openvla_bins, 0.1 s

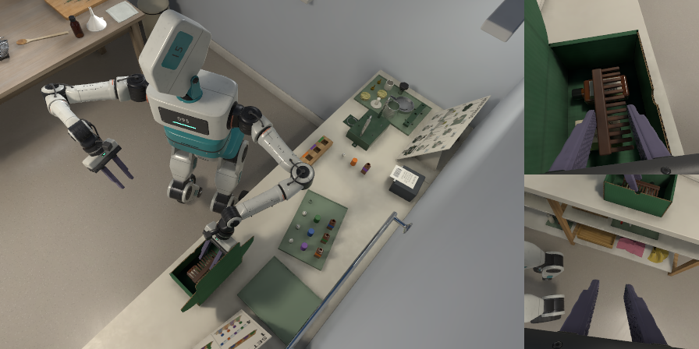R -529 25 1399, 34 67 67, -54 72 -45, 39. L -215 343 1429, -41 74 53, -74 -61 29, 49. Base. Camera 1487, 7 -49 -87

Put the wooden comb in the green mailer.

128 128 128 128 128 128 79 128 130 132 128 128 128 75 128 128 128
